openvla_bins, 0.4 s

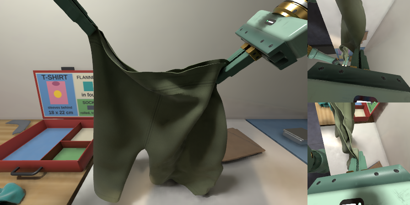R 149 -61 251, -54 55 64, 8 -72 69, 4. L -134 -157 224, 54 60 59, -3 -68 73, 4. Base. Head 0 24. Camera 487, 0 -91 -41

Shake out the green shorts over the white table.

137 78 112 135 135 103 7 113 138 129 144 118 147 12 128 128 128 128 128
